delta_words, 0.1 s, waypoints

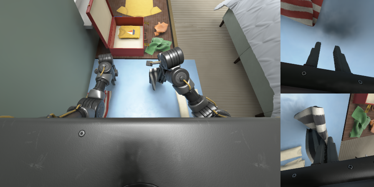R 123 550 413, -2 89 46, -29 -45 85, 4. L -194 746 427, 3 99 -13, 2 13 99, 30. Base. Head 0 66. Camera 1618, 0 91 41, 100 0 0

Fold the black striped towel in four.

R right 4 down 3 away 9 tipnear 1 cw 7 tipleft 4 open 2 L right 1 B500500500 E496500
